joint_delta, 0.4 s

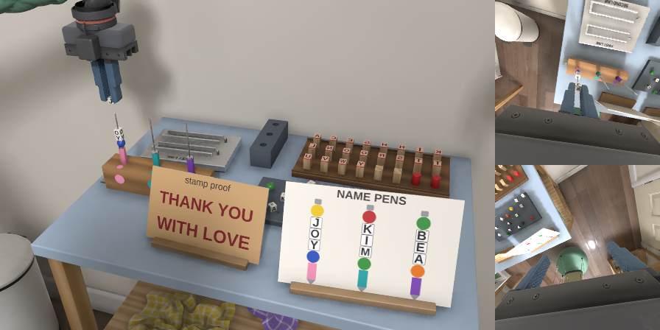R joints 121 50 -96 103 -67 102 -125, 718 -255 328, 0 0 -100, 0 -100 0, 110. L joints 125 66 -114 106 -75 94 -130, 711 454 193, 0 0 -100, 22 -97 0, 11. Torso joints 486. Camera 154 -184 553, 71 46 -54, 52 -85 -3

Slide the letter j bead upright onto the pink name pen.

L483505499508489485498489
